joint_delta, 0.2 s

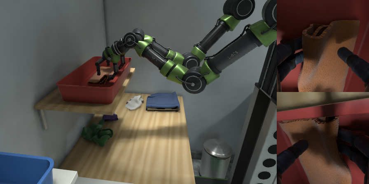R joints -11 32 91 -15 -62 -163, 766 -122 464, 39 0 -92, -92 9 -39, 43, tips 0 -30 146, 12 30 146, -12 29 147. L joints -18 35 86 -19 -61 -162, 766 45 465, 38 1 -92, 92 0 38, 43, tips 0 31 145, 12 -29 146, -12 -30 146. Torso joints 805. Base. Camera 461 937 806, 13 -89 -43, -99 -14 0

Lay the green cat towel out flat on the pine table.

R501507495504483495499t500500500i500500500m500499500 L501503498506490498499t500500500i500500500m500500500 B500500500
